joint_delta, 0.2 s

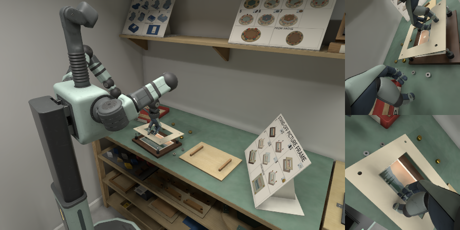R joints 106 3 59 97 58 -11 6, 400 3 949, -58 4 -81, 81 -4 -58, 11, tips 13 29 105, 20 53 106, 5 52 105, -8 34 54. L joints 136 41 2 126 -4 13 -69, 434 234 970, 0 1 -100, -83 56 0, 32, tips 13 -17 104, 20 -62 105, 6 -61 105, -8 -33 56. Torso joints 827. Base. Camera -276 -909 1617, 62 65 -43, 72 -69 -1

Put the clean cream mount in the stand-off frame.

R498504500552498554542499t500500500i499498500m500499500r500500500 L499500500499500500500501t500500500i500500500m500500500r500500500
